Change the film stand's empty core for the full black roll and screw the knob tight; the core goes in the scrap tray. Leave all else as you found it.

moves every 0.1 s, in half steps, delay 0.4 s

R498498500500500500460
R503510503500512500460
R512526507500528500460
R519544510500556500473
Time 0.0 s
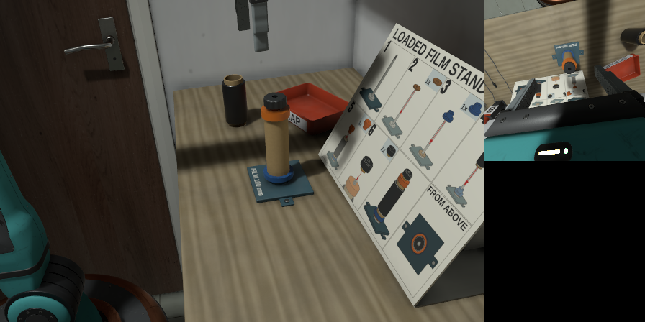C532 R496556439500600500478500598110

R524554512500584500500
R522552513500606500500
R519548512500618498500
R517540510500620498500
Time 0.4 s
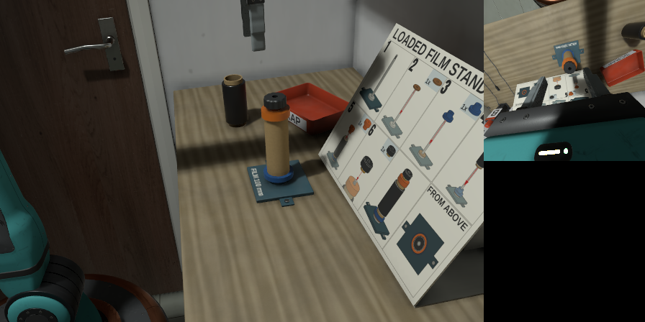C532 R497559440500600500487500599062

R515536509500622498500
R515532509500620500500
R514528507500618500500
R510520506500594500500
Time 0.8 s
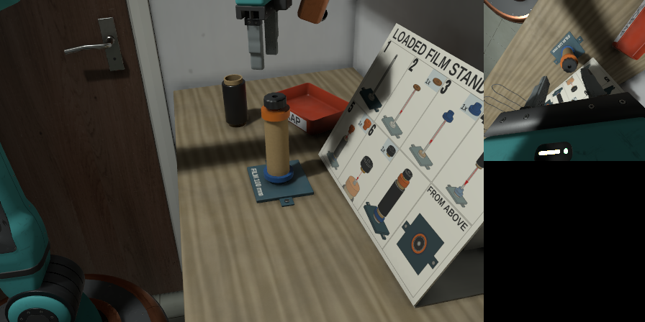C532 R501568442500600500544500590062

R505512503500558500500
hold
hold
hold
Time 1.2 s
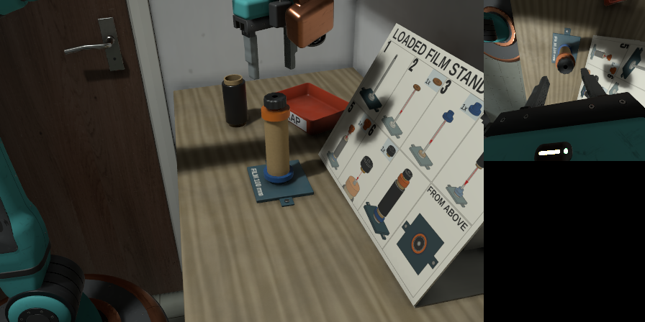C532 R504573443500600500591500541062

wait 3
R496496499
hold
hold
R496496501
hold
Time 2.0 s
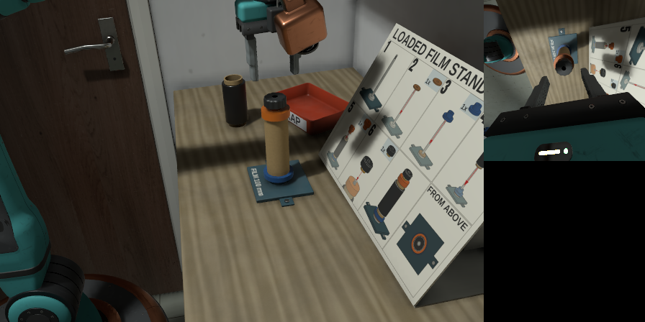C532 R505575443500600500597500525062

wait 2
R498512499500540500494
R498524499500578500500
R498536499500612500500
R498536499500622500500
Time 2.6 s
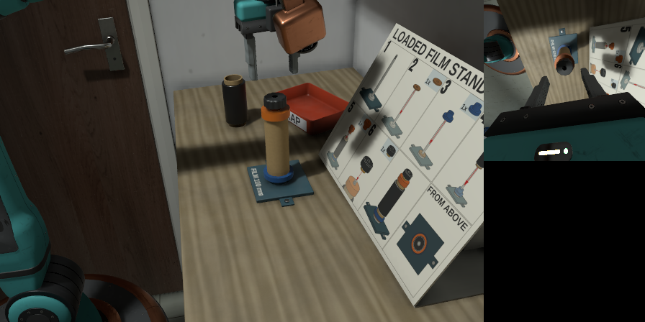C532 R504574443500600500597500525062

R498536499500626500500
R498532499500626498500
R498532499500624500500
R498532500500618500500
